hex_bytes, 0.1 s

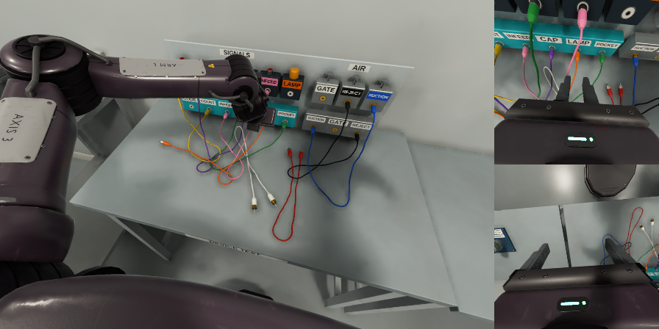R 442 203 112, 0 100 0, -97 0 24, 110. L 40 446 529, 17 76 62, 97 0 -26, 23. Base. Head 14 52. Camera 584, 0 79 61, 100 0 0

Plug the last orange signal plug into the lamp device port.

8008008008008008000007C179073A8517E878FCAD800800800800800
